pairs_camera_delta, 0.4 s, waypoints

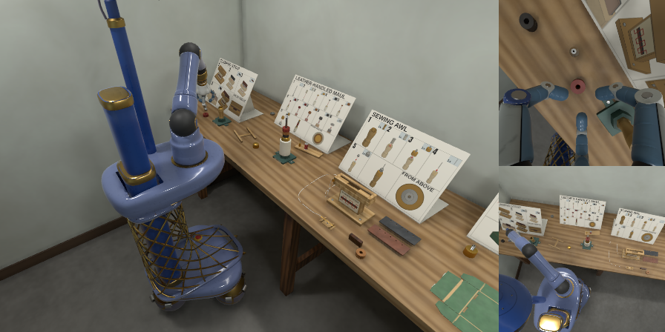R -268 -385 1821, 2 62 78, 87 37 -32, 43, tips 0 -30 132, 26 15 133, -26 15 133. Base. Camera 1659, -3 -80 -60

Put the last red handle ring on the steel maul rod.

position x=-7 y=+64 z=+50 rotation rx=+0.5 ry=-0.3 rz=+0.2 grip=+1 thumb thumb_x=+0 thumb_y=-1 thumb_z=+0 index index_x=+0 index_y=+0 index_z=+0 middle middle_x=+0 middle_y=+0 middle_z=+0
